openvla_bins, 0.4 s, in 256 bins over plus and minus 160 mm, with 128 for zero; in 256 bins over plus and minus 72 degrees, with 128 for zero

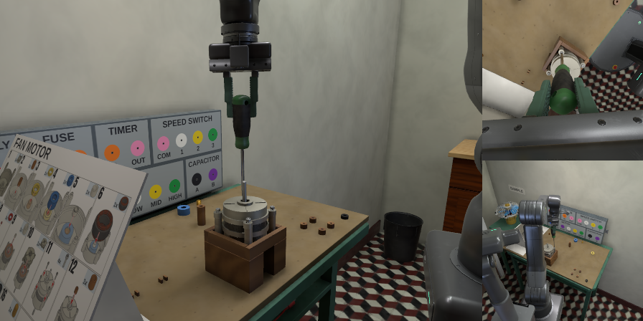R 1 -94 637, 2 98 19, 100 -1 -6, 32. Base. Camera 381, -1 -97 -24

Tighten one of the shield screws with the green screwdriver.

128 134 129 128 94 119 55 128 128 128
